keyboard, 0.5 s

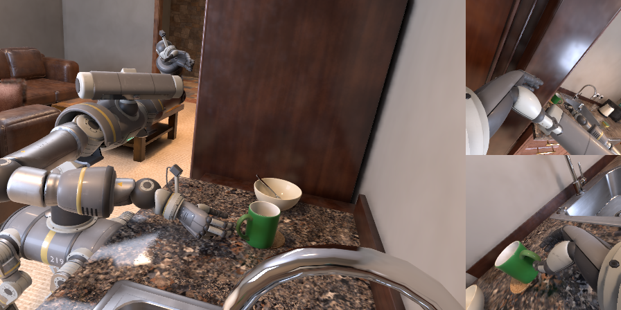R 40 419 688, 85 27 44, 44 6 -90, 29, tips 13 23 105, 18 64 105, 4 64 105, -8 27 74, -17 30 75. L -198 127 1312, -6 26 -96, -100 6 8, 81, tips 13 10 103, 18 -89 104, 3 -89 105, -11 -90 102, -24 -88 86. Camera 499, 4 34 94, 99 -13 0

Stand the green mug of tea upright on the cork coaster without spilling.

R> f1 w2 k1 e2 x1
